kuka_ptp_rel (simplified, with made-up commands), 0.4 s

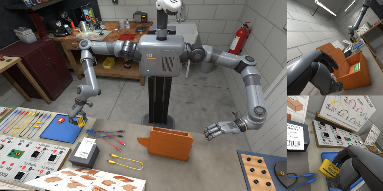R joints -29 92 0 123 36 -62 95, 452 -492 106, 0 0 -100, 67 -74 0, 35, tips 17 19 123, 26 70 124, 6 70 125, -14 43 56. L joints 6 81 -16 97 156 -60 -90, 487 294 147, 18 -57 -81, -25 76 -59, 35, tips 17 -21 123, 26 -72 124, 6 -73 124, -15 -73 121. Torso joints 721. Base. Camera 907 24 831, -70 -13 -70, -14 99 -4

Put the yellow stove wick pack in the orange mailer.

R: PTP_REL {A1 15.41, A2 -0.73, A3 -15.18, A4 9.66, A5 -4.70, A6 -6.37, A7 2.13}
R: GRIP(20.0)
L: PTP_REL {A1 -0.51, A2 0.33, A3 0.35, A4 0.42, A5 0.31, A6 0.19, A7 -0.20}
L: GRIP(35.1)
